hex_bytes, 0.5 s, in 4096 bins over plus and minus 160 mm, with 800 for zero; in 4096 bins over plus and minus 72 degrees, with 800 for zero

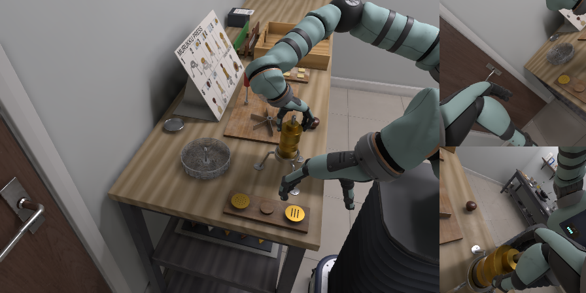R 191 529 647, 0 100 0, 99 0 15, 53, tips 14 6 104, 18 72 105, 3 72 105. L 150 390 299, 0 100 0, 96 0 -28, 81, tips 13 10 103, 18 -89 104, 3 -90 105. Base. Camera 709, -1 68 73, 100 2 0

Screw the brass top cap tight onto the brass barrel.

7EC815803800804E9185D7F47FD8008087F480080080080080A8017FD800800800000800800800800800800800800800800800800
